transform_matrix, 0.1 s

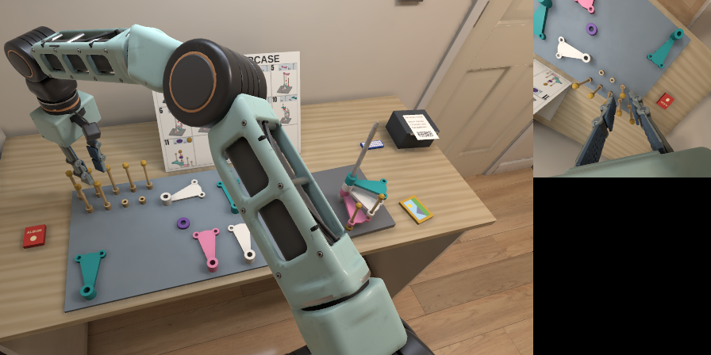R 648 207 159, -1 -1 -100, -62 78 0, 30. Base. Camera 62 152 770, 52 -37 -77, -47 -88 10
matrix: -0.781 -0.625 -0.012 0.648 -0.625 0.781 -0.006 0.207 0.013 0.003 -1.000 0.159; gripper: 0.030
base: 0.000 0.000 0.000

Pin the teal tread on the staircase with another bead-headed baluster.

matrix: -0.781 -0.624 -0.003 0.650 -0.624 0.781 -0.002 0.210 0.003 0.000 -1.000 0.153
